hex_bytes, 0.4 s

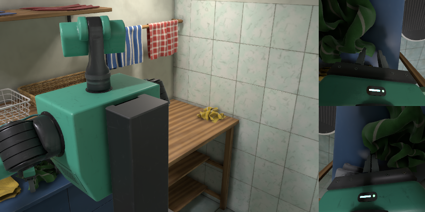R -504 879 1296, -5 100 1, -98 -5 17, 2. L -589 880 1168, -1 100 3, 45 3 -89, 35. Base. Camera 894, 0 38 92, 100 0 0

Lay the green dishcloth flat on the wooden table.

800800800800800800FDF802803801800800800BCB800800800
